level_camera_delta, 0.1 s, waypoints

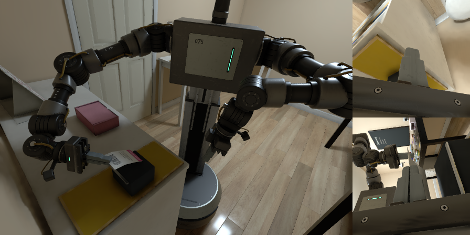R -182 447 395, 99 10 -8, -11 99 -11, 0. L 153 470 458, -28 96 -2, -10 -5 -99, 0. Base. Camera 1407, 5 55 83, 100 -9 0

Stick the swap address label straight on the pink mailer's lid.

R498500501500501500501 L499500500500500500501 B500500465
